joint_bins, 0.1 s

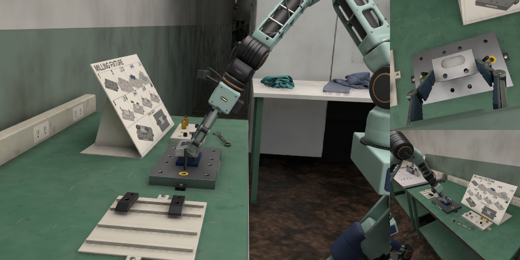R joints 57 39 72 128 -89 36 -104, 536 15 73, 50 0 -87, 0 -100 0, 99. Torso joints 321. Base. Camera 413 1092 387, 11 -96 -25, -99 -12 3

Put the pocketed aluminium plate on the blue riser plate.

127 129 127 128 126 128 129 164 128 128 128 128
